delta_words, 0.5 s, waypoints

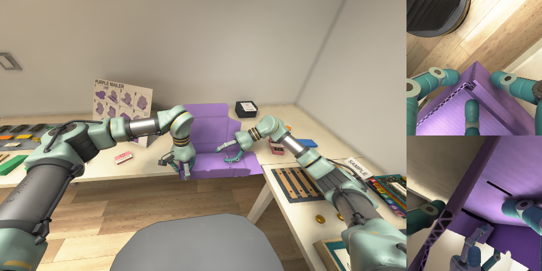R 86 469 437, -81 58 -6, 7 -1 -100, 73, tips 0 -45 147, 38 22 147, -38 22 146. L -76 478 337, 0 99 -11, -98 2 18, 39, tips 0 30 145, 27 -13 145, -18 -14 144. Base. Head -7 40. Camera 515, 0 65 76, 100 0 0

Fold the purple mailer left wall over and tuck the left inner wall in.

R left 2 down 15 tipaway 1 open 20t500507499i541497494m499501500 L right 1 away 2 tipaway 0 close 11t500496499i492502498m504505499 B500500500
